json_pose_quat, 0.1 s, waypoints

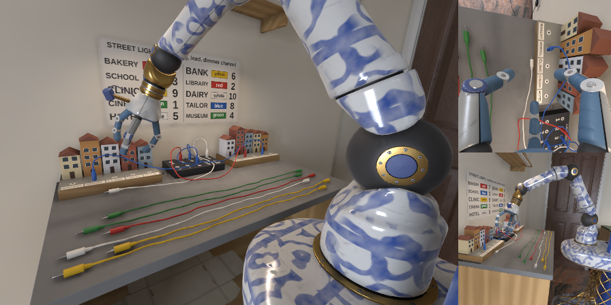R 576 249 145, 24 35 -90, 90 -43 7, 74, tips 0 -45 147, 39 22 146, -39 22 146. Base. Camera -44 341 279, 80 -55 -25, -56 -83 4
{"arm": {"position": [0.576, 0.249, 0.145], "rotation": [0.085, -0.822, -0.525, -0.203], "gripper": 0.074, "thumb": [0.000, -0.045, 0.147], "index": [0.039, 0.022, 0.146], "middle": [-0.039, 0.022, 0.146]}, "base": [0.000, 0.000, 0.000]}

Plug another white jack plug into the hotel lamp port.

{"arm": {"position": [0.579, 0.255, 0.101], "rotation": [0.141, -0.803, -0.522, -0.252], "thumb": [0.000, -0.046, 0.147], "middle": [-0.039, 0.022, 0.147]}, "base": [0.000, 0.000, -0.001]}
